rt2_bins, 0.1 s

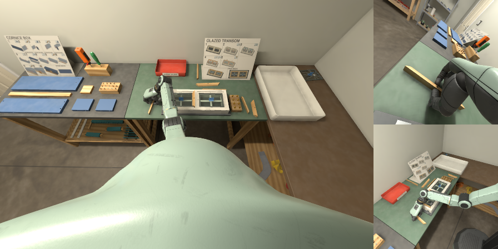R 698 268 1, 1 3 -100, 17 98 3, 5, tips 23 38 128, 24 71 130, 8 53 85, -13 48 75. Base. Head 0 62. Camera 94 0 788, 47 0 -88, 0 -100 0

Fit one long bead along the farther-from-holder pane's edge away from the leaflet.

0 128 128 128 128 128 128 255 128 128 128 128 128 128 128 128 128 128 128 128 128 128 128 128 128
